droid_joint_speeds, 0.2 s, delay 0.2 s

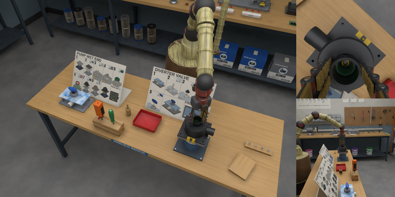R joints 2 25 23 72 0 59 -22, 704 -28 239, 0 0 -100, 34 -94 0, 55. Torso joints 248. Base. Camera 1516 -243 1259, -69 -4 -72, -4 100 -2

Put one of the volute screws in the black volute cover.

[0.00, 0.00, 0.00, 0.00, 0.00, 0.00, 0.00, 0.50, 0.000, 0.000, 0.000, 0.00]
